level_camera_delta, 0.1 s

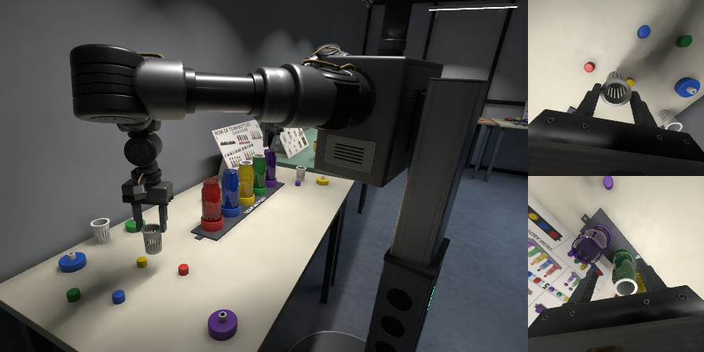R 43 323 1266, 0 100 0, 58 0 -82, 69. L -275 395 667, -1 100 0, -100 -1 6, 52. Base. Camera 537, 2 34 94, 100 -4 0

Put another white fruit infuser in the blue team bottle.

R552502551500498500500 L523452550499500499490 B500500500
